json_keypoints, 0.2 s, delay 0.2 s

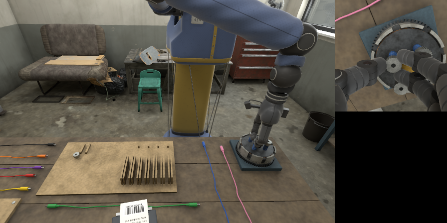R 735 152 118, 1 0 -100, -93 37 -1, 11, tips 0 -17 177, 15 17 178, -15 15 178. Base. Camera 1228 -190 579, -82 -1 -57, -2 100 1
{"arm": {"points": [734.0, 151.7, 238.0, 749.7, 145.8, 118.2, 720.9, 157.4, 117.9], "thumb": [0.0, -17.4, 176.6], "index": [15.2, 17.1, 178.2], "middle": [-15.2, 15.0, 177.7]}, "base": [0.0, 0.0, 0.000]}

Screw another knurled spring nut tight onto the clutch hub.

{"arm": {"points": [732.8, 149.1, 237.0, 738.3, 139.0, 117.1, 730.6, 157.5, 116.9], "thumb": [0.0, -9.3, 173.7], "index": [15.2, 10.4, 176.2], "middle": [-15.2, 10.0, 175.8]}}
